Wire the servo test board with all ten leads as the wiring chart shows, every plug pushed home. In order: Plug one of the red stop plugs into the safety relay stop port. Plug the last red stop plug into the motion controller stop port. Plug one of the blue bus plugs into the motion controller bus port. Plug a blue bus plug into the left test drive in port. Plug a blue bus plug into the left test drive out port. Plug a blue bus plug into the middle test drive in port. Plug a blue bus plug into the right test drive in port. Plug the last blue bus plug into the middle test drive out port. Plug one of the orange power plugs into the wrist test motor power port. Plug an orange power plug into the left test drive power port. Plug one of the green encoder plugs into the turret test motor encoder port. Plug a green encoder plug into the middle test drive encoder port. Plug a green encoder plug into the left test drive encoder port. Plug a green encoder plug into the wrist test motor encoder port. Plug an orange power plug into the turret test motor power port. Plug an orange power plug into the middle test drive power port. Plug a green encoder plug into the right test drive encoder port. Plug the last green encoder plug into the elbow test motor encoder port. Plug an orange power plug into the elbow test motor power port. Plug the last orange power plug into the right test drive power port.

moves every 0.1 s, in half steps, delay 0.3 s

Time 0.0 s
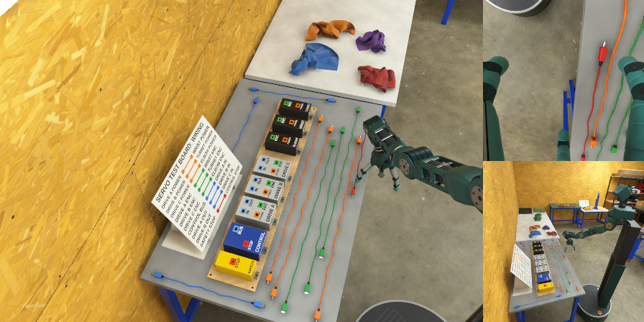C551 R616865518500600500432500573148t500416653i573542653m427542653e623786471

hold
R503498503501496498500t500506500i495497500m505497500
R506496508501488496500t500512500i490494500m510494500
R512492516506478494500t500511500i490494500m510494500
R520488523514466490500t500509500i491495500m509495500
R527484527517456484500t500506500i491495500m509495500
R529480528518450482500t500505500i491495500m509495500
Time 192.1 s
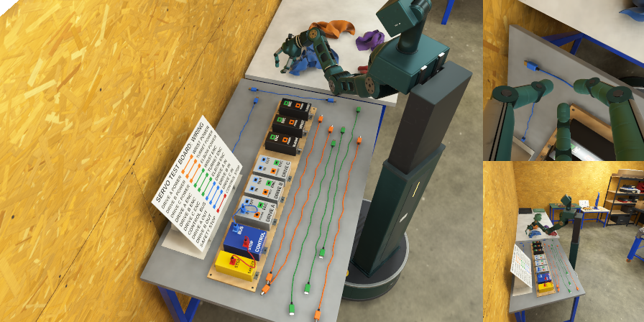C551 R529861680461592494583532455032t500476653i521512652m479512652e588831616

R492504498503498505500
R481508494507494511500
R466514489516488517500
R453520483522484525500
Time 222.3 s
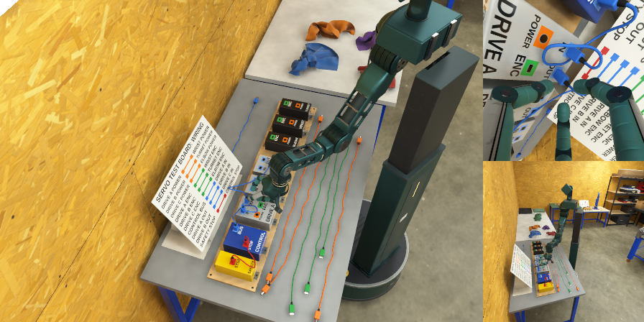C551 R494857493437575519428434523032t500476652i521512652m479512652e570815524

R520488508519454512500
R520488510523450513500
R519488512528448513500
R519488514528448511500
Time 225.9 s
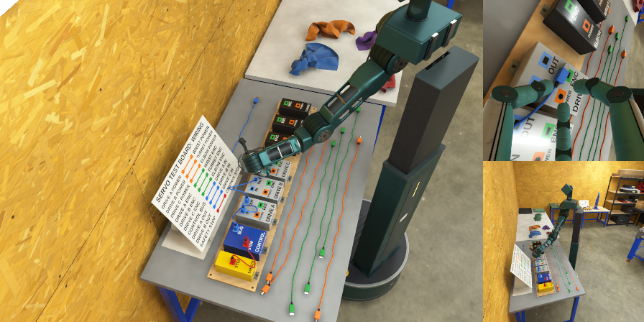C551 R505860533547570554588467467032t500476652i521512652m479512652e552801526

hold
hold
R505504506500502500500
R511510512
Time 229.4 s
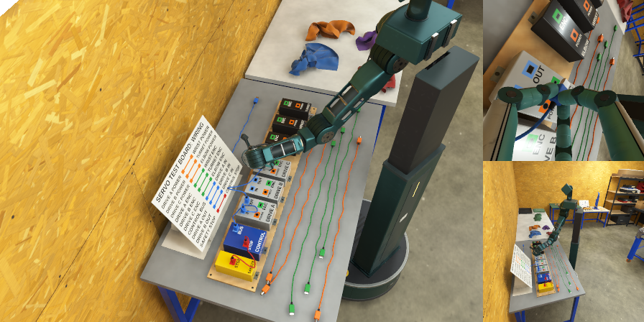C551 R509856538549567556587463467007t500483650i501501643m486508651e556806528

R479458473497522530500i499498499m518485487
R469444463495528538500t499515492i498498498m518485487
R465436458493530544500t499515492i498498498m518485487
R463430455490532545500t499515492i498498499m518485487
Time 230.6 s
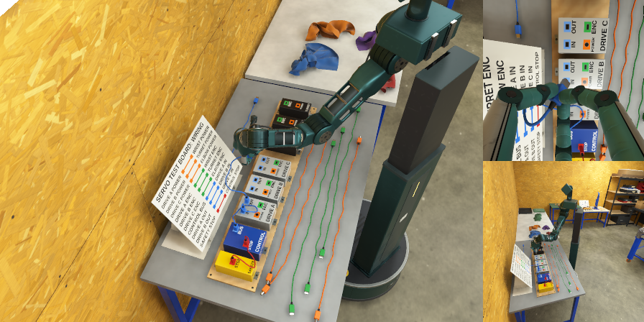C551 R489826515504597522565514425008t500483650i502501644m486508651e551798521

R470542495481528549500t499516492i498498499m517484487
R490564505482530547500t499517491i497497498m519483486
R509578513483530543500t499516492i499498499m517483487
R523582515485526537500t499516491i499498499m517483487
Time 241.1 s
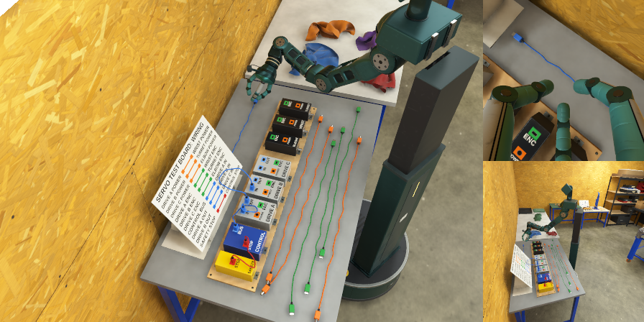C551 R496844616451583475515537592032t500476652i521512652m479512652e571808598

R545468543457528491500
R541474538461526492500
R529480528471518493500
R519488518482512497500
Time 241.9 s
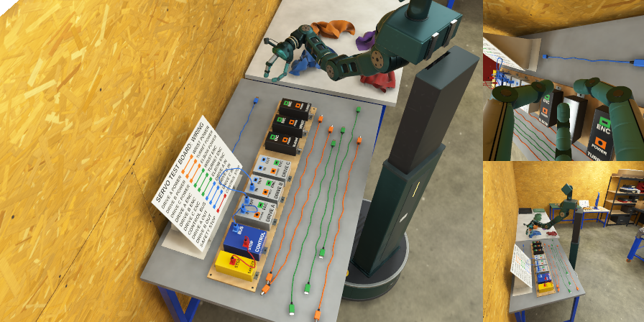C551 R512832633445567451550574546032t500476652i521512652m479512652e583805610

hold
B500500501
B502500508
B504500521
R497502497 B507500536
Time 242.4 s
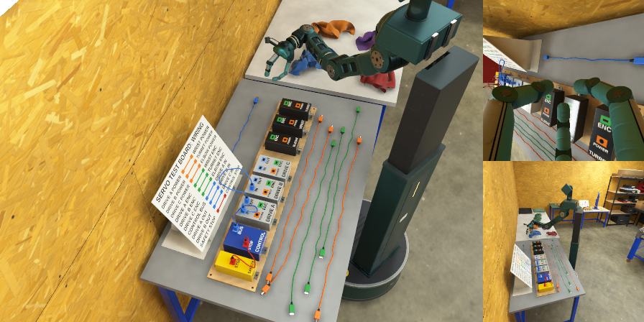C551 R513831633445567451550574544032t500476652i521512652m479512652e583805610

B509500550
B512501560
B514501569
R498500499 B515501574
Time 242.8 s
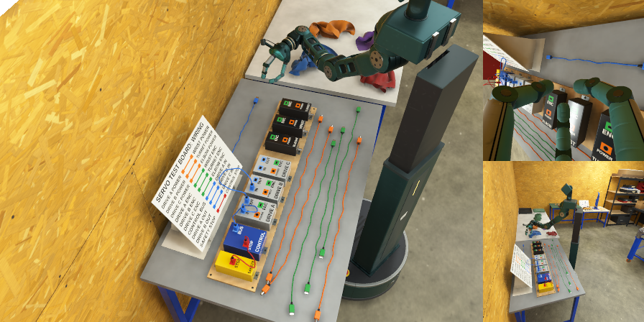C551 R507831628447567448548574547032t500476652i521512652m479512652e578805609

R498500499 B514501575
B514501574
B514501570
B512501562
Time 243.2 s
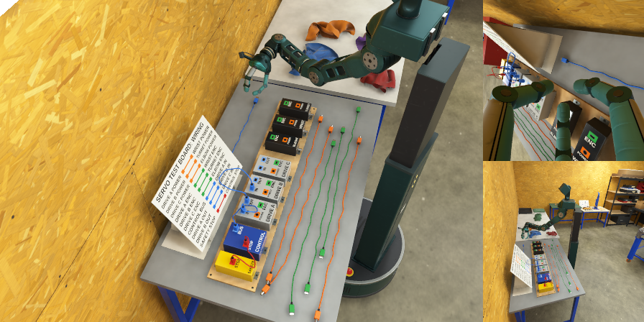C551 R488831608458567439538574555032t500476652i521512652m479512652e562805603

B510501552
B508500538
R504498501 B505500523
R503498503 B502500509
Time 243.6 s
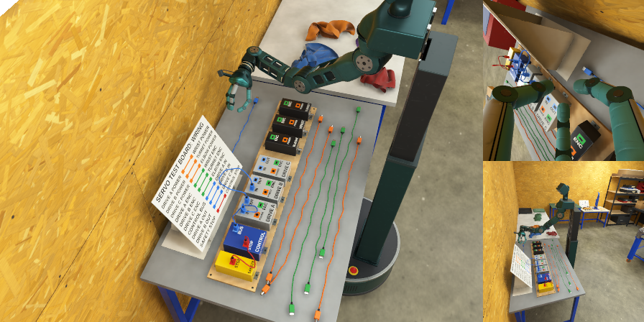C551 R473831582472567431526574562032t500476652i521512652m479512652e546805593

R503498505
hold
R502500501
hold
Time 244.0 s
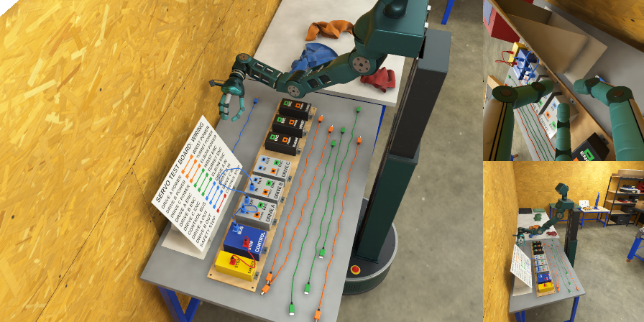C551 R468832571478567429521574564032t500476652i521512652m479512652e540805588

hold
hold
hold
R500504500
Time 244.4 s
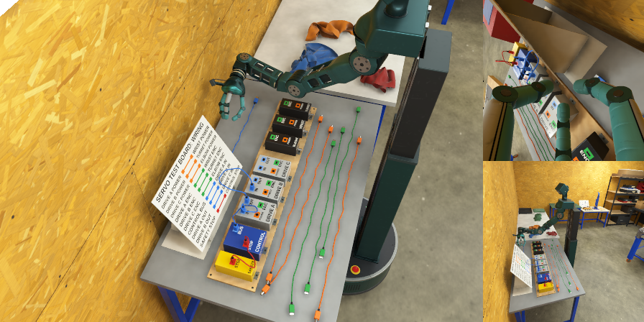C551 R469831572477567429521574564032t500476652i521512652m479512652e541805588

R500514500e500514500
R500528500e500530500
R500540500e500542500
R500550500e500544500
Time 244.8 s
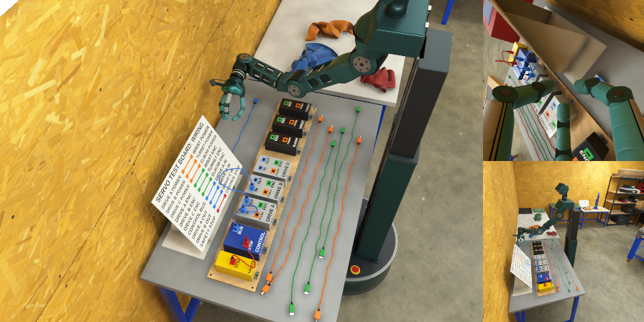C551 R469832572477567429521574564032t500476652i521512652m479512652e541805588

R500552500e500544500
R500550500e500542500
R500542500e500542500
R500542500e500542500
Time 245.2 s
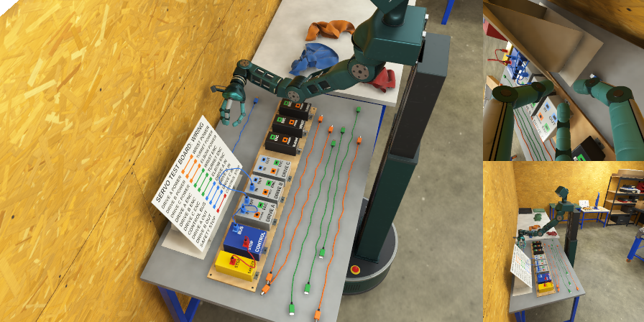C551 R469841572477567429521574564032t500476652i521512652m479512652e541813588

R500542500e500542500
R500542500e500542500
R500540500e500542500
R500540500e500542500
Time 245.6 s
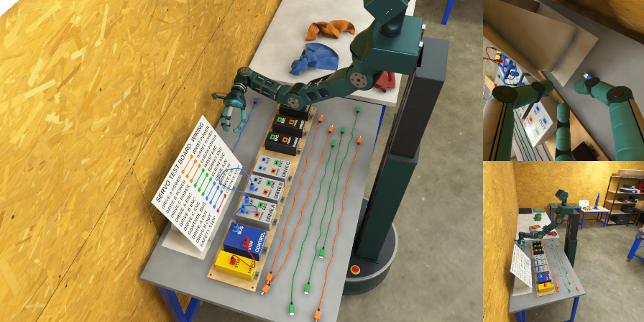C551 R469851572477567429521574564032t500476652i521512652m479512652e541822588

R500540500e500542500
R500540500e500542500
R500534500e500542500
R500524500e500536500
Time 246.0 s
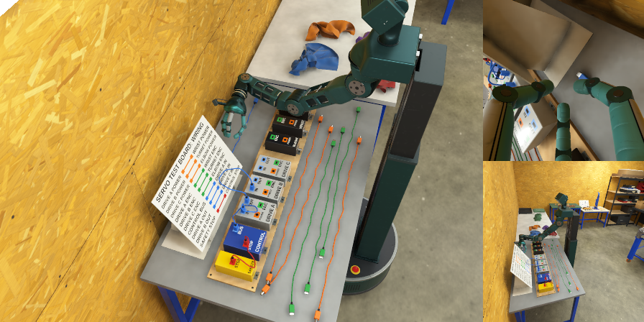C551 R469860572477567429521574564032t500476652i521512652m479512652e541831588

Re500520500
hold
hold
hold
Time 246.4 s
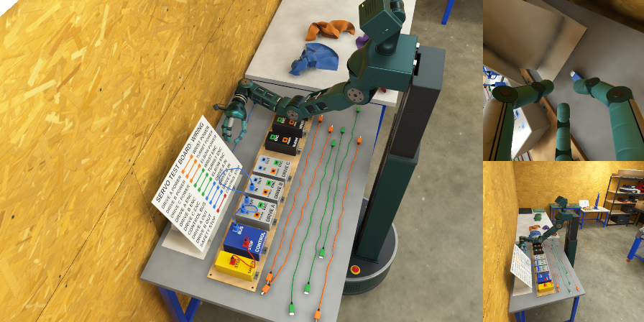C551 R469866572477567429521574564032t500476652i521512652m479512652e541839588

hold
R498506499500498500500
R498514499
R499526498500498500500
R501538498500498500500
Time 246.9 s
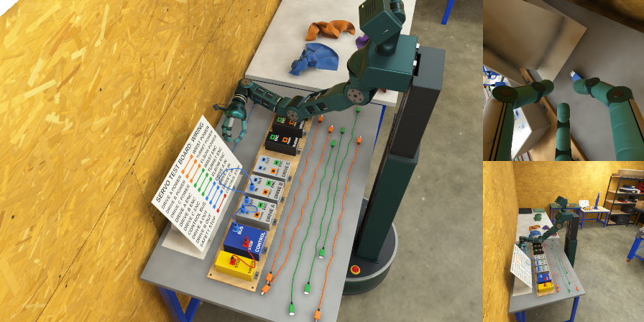C551 R469866572477567429521574564032t500476652i521512652m479512652e541840588

R501544498
R501544498
R501534498500502500500
R501522498
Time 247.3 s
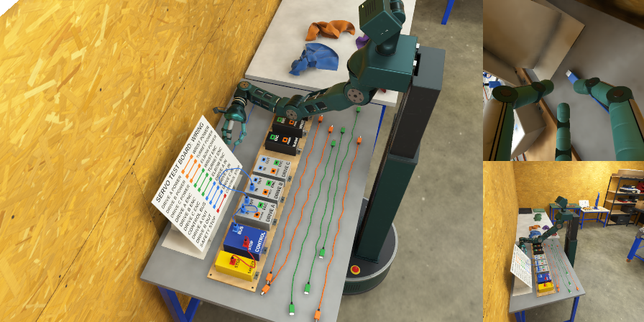C551 R468871572479567429520574564032t500476652i521512652m479512652e539839589

R500512500
hold
hold
hold
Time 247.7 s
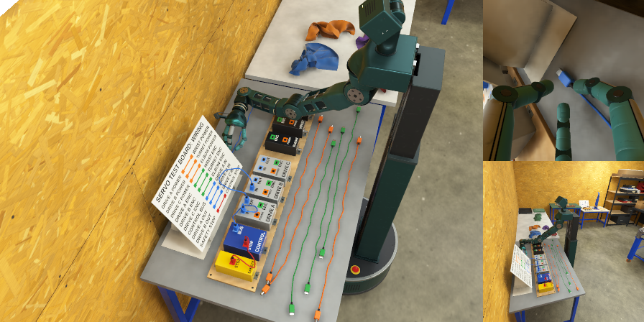C551 R468878571478567429520575564032t500476652i521512652m479512652e539838589

R498502493500502500500
R496506486
R492514477502504501500
R490518470
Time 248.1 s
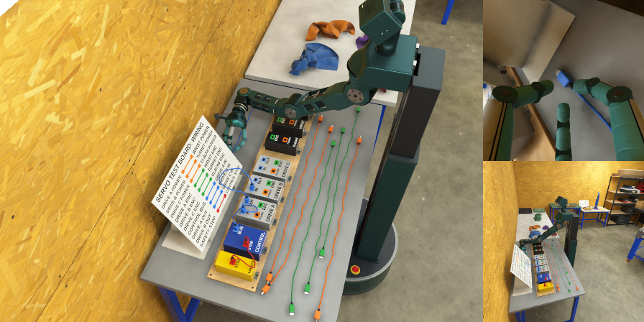C551 R468879571478567429520574564032t500476652i521512652m479512652e538837589

R492520470500502500500
R492518479
R494516486500502500500
R497512491t500502500i498499500m502499500
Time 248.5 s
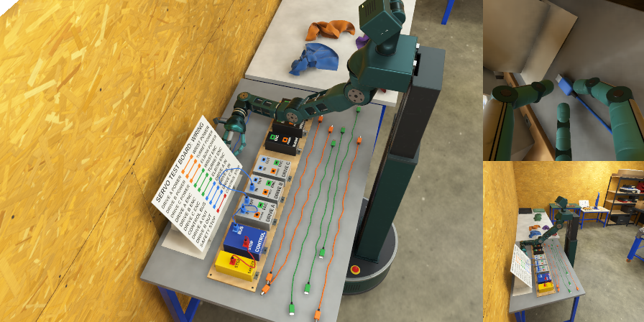C551 R467882566476567430521574564032t500476652i521512652m479512652e539840586

R499508496t500504500i496498500m504498500
R500506500
R500506500t500499500i499500500m501500500
R500506500t500506498i491495496m508495496
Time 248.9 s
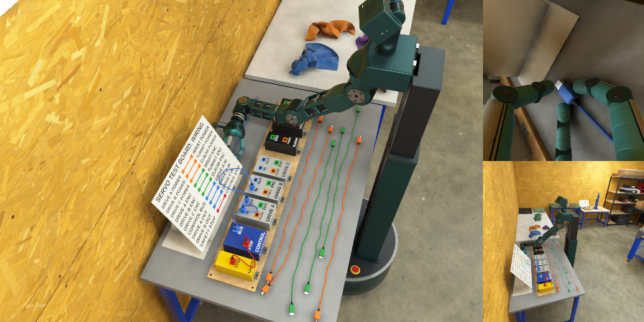C551 R466885563476567430522574564030t500477652i520512652m480512652e539841584

Rt500515493i481489489m519489489
Rt500524488i472484481m528484481
Rt500518489i472484479m528484480
R500500500t500504498i478487486m522488486
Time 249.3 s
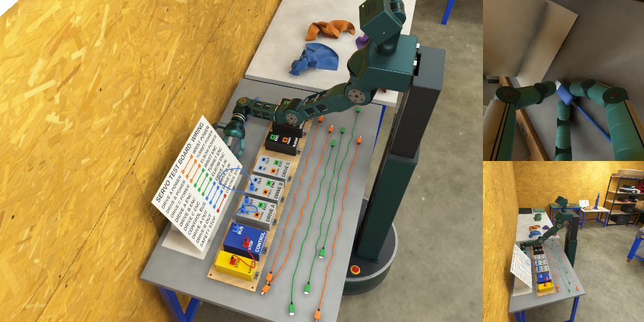C551 R466886563476567430522574564019t500483651i515509651m485509651e538840584

Rt500503499i472484479m528484480
R502496501m528484479
R501490502
R502480507
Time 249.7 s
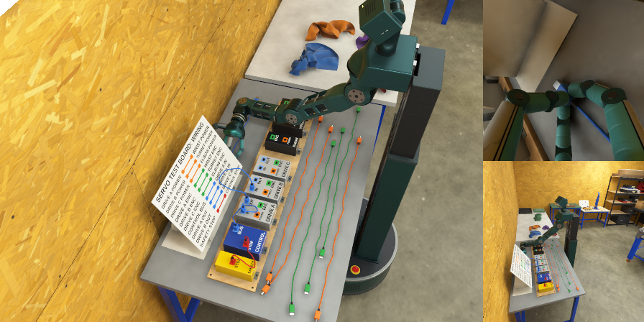C551 R466886563476567430522574564006t500499643i514508651m486508650e538840584

R503468509
R505460510i471484479
R505456512t500502499i471484479
R503464511i471485479m529485479
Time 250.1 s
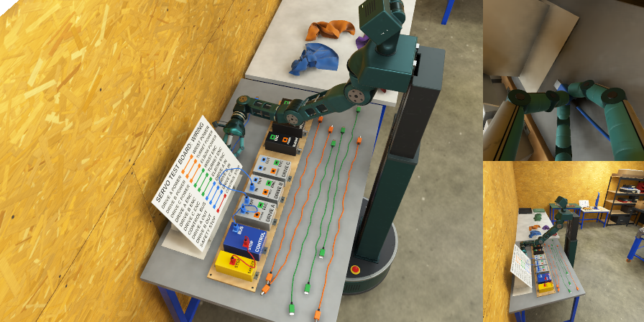C551 R466883564476567430522574564006t500499643i514508650m486508650e539841584

R502474507i471485479m529485479
R501484504i471485479m529485479
Ri471485478m529485479
Ri471485478m529485479
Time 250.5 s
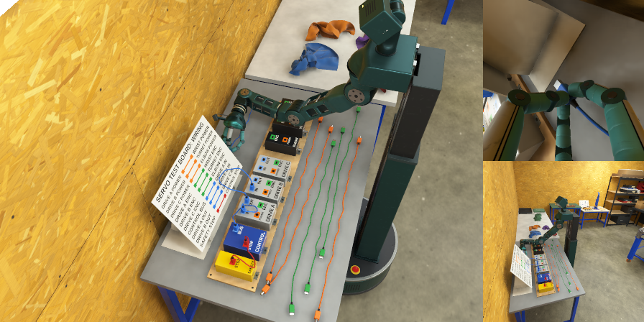C551 R467875567476567430522574564006t500499643i514508651m486508650e541842585

Ri471485478m529485479
Ri471485478m529485478
R500498500t500501499i471485478m529485478
R500490500i471485478m529485478e500490500
R500478500i471486478m529486478e500478500
R501468498i470486478m529486479e500466500
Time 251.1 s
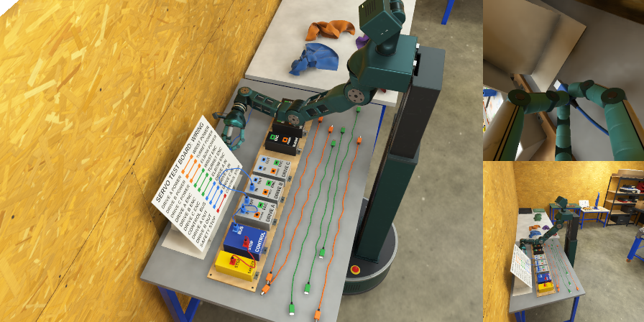C551 R467874567476567430522574564006t500499643i514508651m486508650e541842585

R502458499t500501500i470486478m529486479e500460500
R502450501i470486478m530486478e500456500
R500448500i470486478m530486478e500456500
R500450500i470486478m530486478e500458500
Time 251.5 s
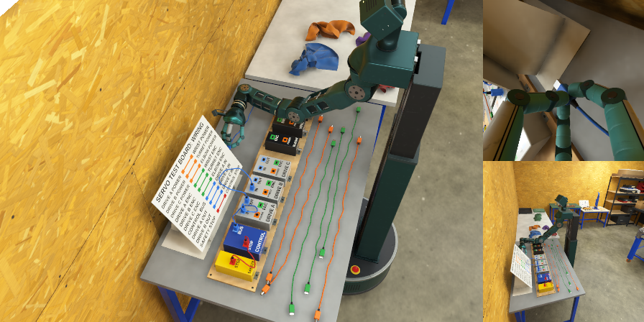C551 R467868567476567430522574564006t500499643i514508650m486508650e541838585

R500454500i470486478m530486478e500458500
R500458500i470486478m530486478e500458500
R500460500i470486478m530486478e500458500
R500460500i470486478m530486478e500458500
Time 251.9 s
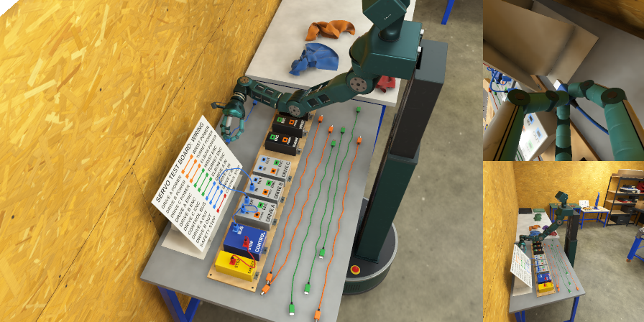C551 R467857567476567430522574564006t500499643i514508651m486508650e541829585

R500458500i470486478m530486478e500458500
R500458500i470487478m530487478e500458500
R500458500i470487478m530487478e500458500
R500458500i470487477m530487478e500458500
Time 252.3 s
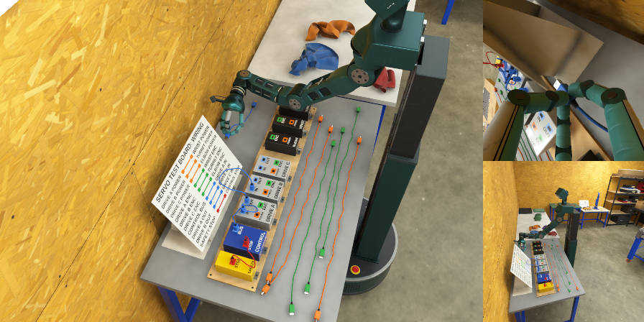C551 R467848567476567430522574564006t500499643i514508651m486508650e541820585

R500458500i469487477m530487478e500458500
R500460500i469487478m531487478e500458500
R500460500t500500501i469487478m531487478e500458500
R500460500i469487478m531487478e500458500
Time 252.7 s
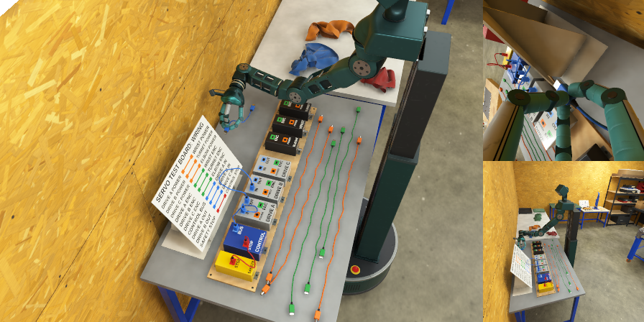C551 R467839567476567430522574564006t500499643i514508650m486508650e541811585

R500460500i469487477m531487477e500458500
R501458498i469487478m531487478e500458500
R500462500i469487478m531487478e500458500
R500472500i469487477m531487477e500460500
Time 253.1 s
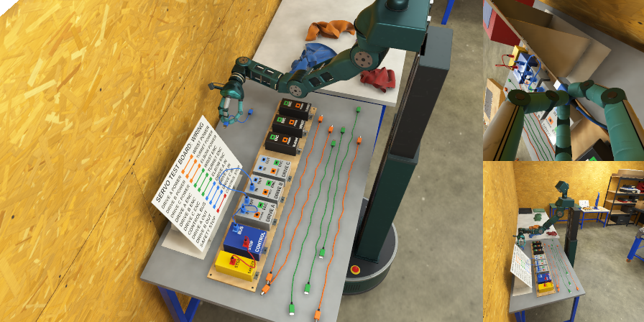C551 R467831567476567430522574564006t500499644i514508650m486508650e541802585

R500484500i469487477m531487477e500474500
Ri469487477m531487477
Ri469487477m531487477
Ri469487477m531487477
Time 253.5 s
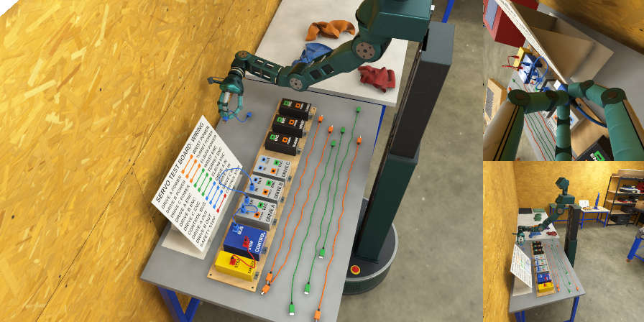C551 R467824567476567430522574564006t500499644i514508650m486508650e541793585

Ri469487477m531487477
Ri469487477m531487477
R502498499501498502500i469487477m531487477
R508498494507496504500i469487477m531487477
R517500484514492508500i469487477m531487477
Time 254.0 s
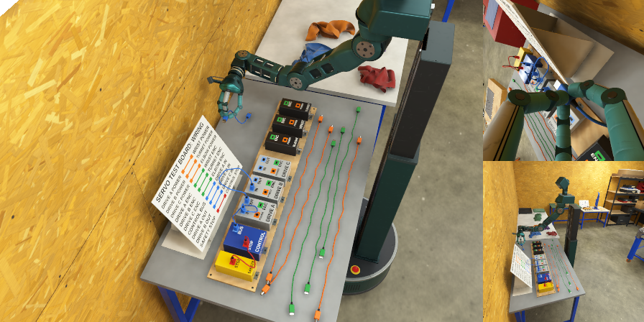C551 R467824567476567430522574564006t500499644i514508650m486508650e541792585

R527500473525488514500t500499500i469487477m531487477
R536500465536484519500i469487477m532487477
R544504457544480522500i469487477m531487477
R548512454548480521500t500500501i469488478m531488478
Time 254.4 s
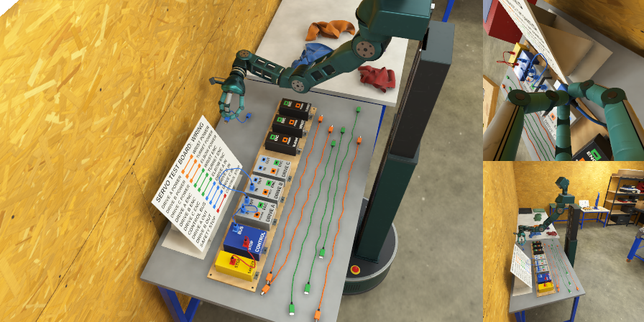C551 R469824565475571434516570570006t500499644i514508650m486508650e543794583

R548522452552480520500i469488478m531488478
R548532454555480519500i469488477m531487477
R544540457553480518500i468487477m532487477
R541546460551478518500i468487477m532487477
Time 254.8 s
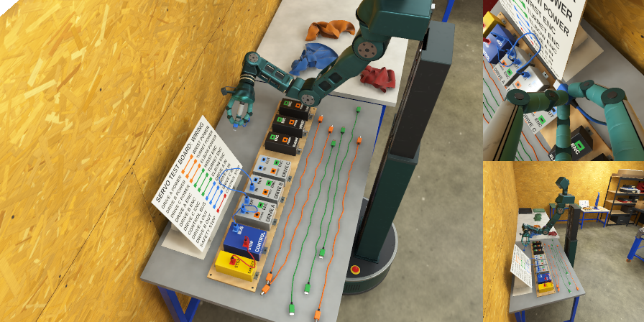C551 R479826557470585457495544590007t500498644i514508650m486508650e551803573

R538546465549474519500i469488477m531487477
R535546467549470519500i469488477m531488477
R530544469547466517500i469488477m531487477
R529542473544462513500i468488477m532487477
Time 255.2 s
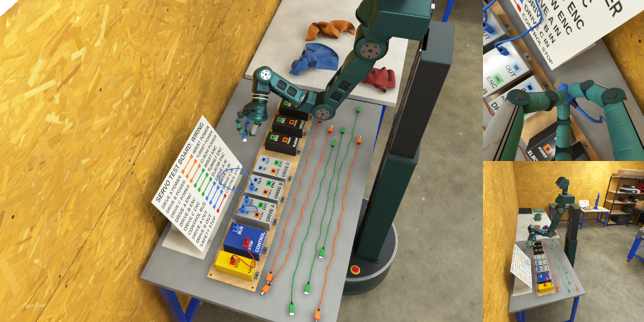C551 R488835549462591487477505597007t500498644i514508650m486508650e563810562

R527538475543460511500i468488477m531488477
R527536475543458509500i469488477m531488477
R527536475543458505500i469488477m531488477
R526534477541458502500i469488477m531488477
